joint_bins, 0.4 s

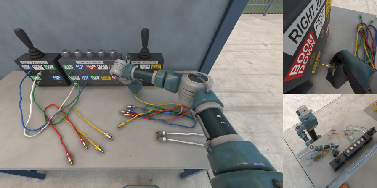R joints 83 6 -92 70 -119 96 -6, 644 53 29, 44 28 -85, -13 -92 -37, 1, tips 16 36 104, 18 59 110, 6 46 61, -11 44 54, -22 43 50. Torso joints 661. Base. Head 0 47. Camera 134 -1 522, 68 0 -73, 0 -100 0

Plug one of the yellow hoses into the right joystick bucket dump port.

128 127 128 126 128 127 127 0 128 128 128 128 128 128 128 128 129 128 128 129 128 128 128 128 128 128 128 128 128
